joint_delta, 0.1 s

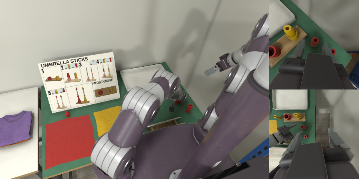R joints 52 14 22 104 49 36 -101, 390 -457 1051, 49 9 -87, 17 -99 0, 94. L joints -54 55 36 57 2 -12 -2, 425 -314 853, 42 -56 -71, -81 -59 -1, 62. Torso joints 745. Base. Camera -156 227 1680, 63 -26 -74, -33 -94 5

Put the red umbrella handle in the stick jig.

R500500500500501500499500 L499508497493493500505500 B500500500
